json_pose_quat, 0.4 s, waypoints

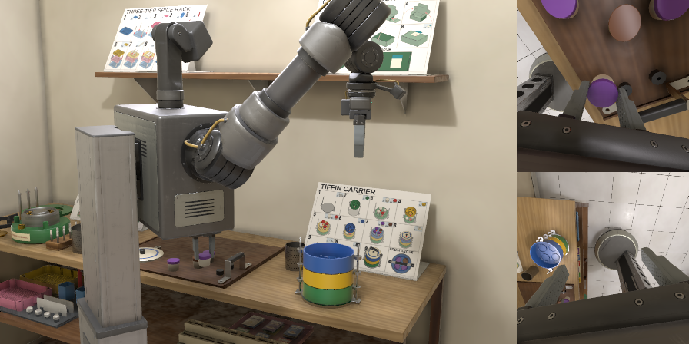R 413 -262 515, 0 0 -100, -64 -77 0, 110. L 289 375 82, 0 -1 -100, 100 -8 0, 41. Camera -431 -1314 715, 47 86 -19, 88 -48 0
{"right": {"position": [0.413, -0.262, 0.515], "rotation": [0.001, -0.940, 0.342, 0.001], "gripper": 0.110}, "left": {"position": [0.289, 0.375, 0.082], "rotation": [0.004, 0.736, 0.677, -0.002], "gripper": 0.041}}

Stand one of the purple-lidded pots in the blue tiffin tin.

{"right": {"position": [0.414, -0.263, 0.515]}, "left": {"position": [0.344, 0.326, 0.148], "rotation": [0.000, 0.739, 0.674, -0.002], "gripper": 0.031}}
